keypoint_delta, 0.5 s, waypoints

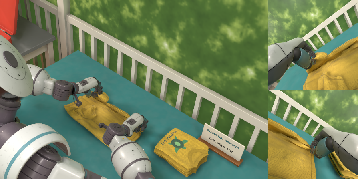R 110 1376 1270, 31 87 37, 61 -48 63, 0, tips 22 53 151, 31 70 154, 6 68 154. L -118 1328 1462, 30 88 37, -60 48 -64, 0, tips 23 -53 150, 31 -71 154, 6 -67 152. Base. Camera 1414, 4 66 75, 100 -6 0

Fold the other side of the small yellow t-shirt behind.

R484511482518486522521476524t502519492i499483493m500494497 L473530470521483524518478522t501483493i498516494m500503499
